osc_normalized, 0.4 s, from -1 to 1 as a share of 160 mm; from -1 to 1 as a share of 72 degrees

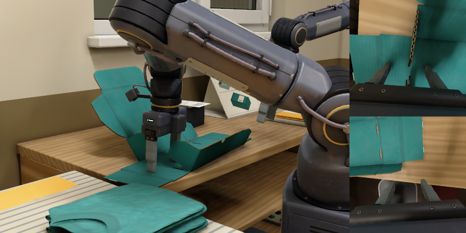R 336 -170 82, 21 5 -98, 4 -100 -4, 60. L 448 141 15, 5 0 -100, 3 -100 0, 80. Base. Camera -134 952 326, 55 -81 -20, -83 -56 1

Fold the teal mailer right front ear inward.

[0.140, 0.003, -0.297, -0.002, -0.015, 0.000, -0.10, 0.000, 0.000, 0.000, 0.000, 0.000, 0.000, -0.46, 0.000, 0.000, 0.000]
